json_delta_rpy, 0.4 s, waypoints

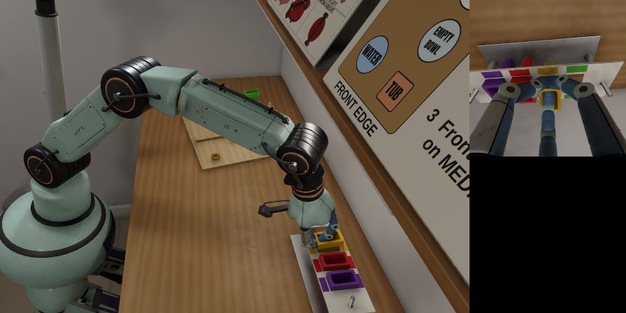R 557 -312 127, 22 -1 -97, 56 82 12, 3, tips 0 -8 146, 7 2 146, -11 8 147. Base. Camera 319 -798 756, 10 78 -62, 99 -13 0

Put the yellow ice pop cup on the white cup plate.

{"arm": {"position": {"x": 2.3, "y": 0.1, "z": -12.9}, "rotation": {"roll": 0.2, "pitch": 3.9, "yaw": 0.0}, "grip": 0.00, "thumb": {"thumb_x": -1.0, "thumb_y": 6.2, "thumb_z": -3.1}, "index": {"index_x": -10.9, "index_y": -4.1, "index_z": -6.6}, "middle": {"middle_x": 14.0, "middle_y": -8.5, "middle_z": -8.2}}, "base": {"forward": -0.1, "left": -0.2, "turn_left": 0.0}}
